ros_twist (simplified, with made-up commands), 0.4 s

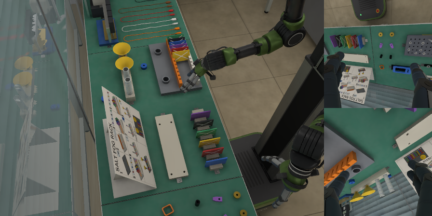R 411 -295 155, 57 -10 -82, 53 81 27, 118, tips 0 -68 145, 12 67 147, -12 67 147. L 367 339 371, 11 -26 -96, 24 94 -23, 126, tips 0 75 145, 12 -74 147, -12 -74 147. Base. Camera 807 560 1299, -17 -54 -83, -95 30 0

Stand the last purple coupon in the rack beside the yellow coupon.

right_twist: {linear: {x: -0.035, y: 0.140, z: -0.008}, angular: {x: 0.76, y: 0.20, z: -0.89}}
right_gripper: {position: 0.118}
right_thumb: {thumb_x: 0.000, thumb_y: 0.000, thumb_z: 0.000}
right_index: {index_x: 0.000, index_y: 0.000, index_z: 0.000}
right_middle: {middle_x: 0.000, middle_y: 0.000, middle_z: 0.000}
left_twist: {linear: {x: 0.000, y: 0.000, z: 0.000}, angular: {x: 0.00, y: 0.00, z: 0.00}}
left_gripper: {position: 0.126}
left_thumb: {thumb_x: 0.000, thumb_y: 0.000, thumb_z: 0.000}
left_index: {index_x: 0.000, index_y: 0.000, index_z: 0.000}
left_middle: {middle_x: 0.000, middle_y: 0.000, middle_z: 0.000}
cmd_vel: {linear: {x: 0.000, y: 0.000}, angular: {z: 0.000}}
